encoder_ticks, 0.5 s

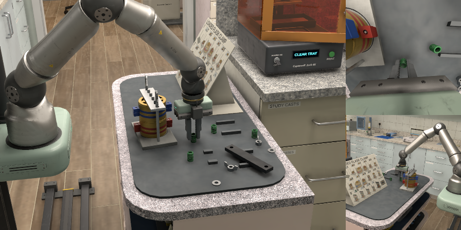R joints 35 42 43 109 -41 44 -67, 529 -19 32, 0 0 -100, 99 14 0, 18. Torso joints 481. Base. Camera 283 -1300 741, 13 89 -44, 99 -15 -3
2445,2531,2532,3293,1584,2552,1285,18,481,0,0,2048

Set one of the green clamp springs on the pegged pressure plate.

2472,2487,2569,3290,1627,2594,1255,9,481,0,0,2048
